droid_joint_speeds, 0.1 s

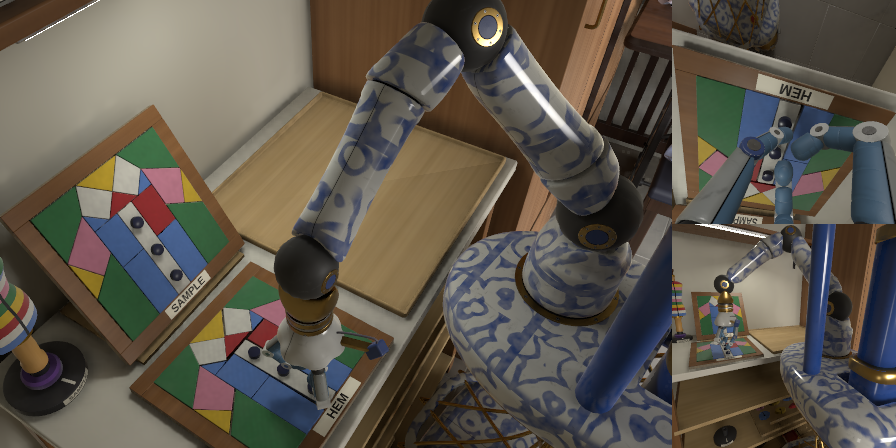R joints -23 37 51 111 -37 49 9, 257 380 53, 0 0 -100, 9 100 0, 9, tips 0 3 146, 15 8 111, -15 8 111. Torso joints 527. Base. Camera -59 680 845, 46 -51 -73, -75 -66 -1

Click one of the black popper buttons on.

[0.00, 0.00, 0.00, 0.00, 0.00, 0.00, 0.00, 0.93, 0.000, -0.025, 0.015, 0.021, 0.013, -0.002, -0.012, 0.002, -0.007, 0.000, 0.000, 0.000, 0.00]
